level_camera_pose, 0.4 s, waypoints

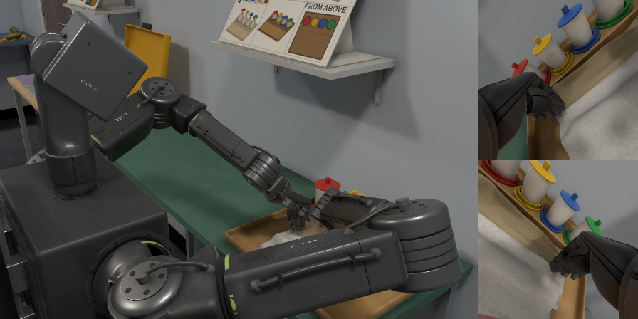R 245 601 793, 3 100 2, 81 -3 58, 0, tips 11 38 105, 17 41 105, 3 43 107, -11 38 102, -23 40 92. L 139 603 943, 3 100 2, -81 3 -58, 0, tips 11 -40 104, 14 -46 106, 2 -39 106, -10 -38 103, -23 -39 92. Base. Camera 645, 0 41 91, 100 0 0
R561650448503600502581497558000t500500500i500500500m500500500r500500500l500500500 L535651486503600502419503442000t500500500i500500500m500500500r500500500l500500500 B500500500

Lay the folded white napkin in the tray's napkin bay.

R561649448503600502581497558000t504525489i499487494m501491495 L535650486503600502419503442000t502504500i504503499m501497499r500497500l500496500
